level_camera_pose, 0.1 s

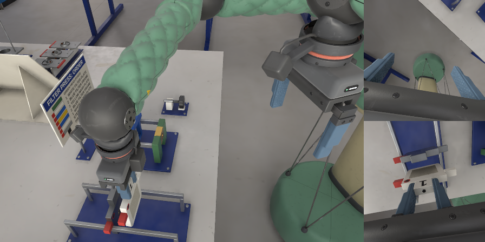R -129 486 316, 0 100 0, 14 0 99, 31. L 177 295 304, 0 100 0, -29 0 96, 110. Camera 674, -2 68 73, 100 3 0
R468621329500600500514500599031 L544574326500600500471500596110

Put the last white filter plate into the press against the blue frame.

R468608331500600500514500599021
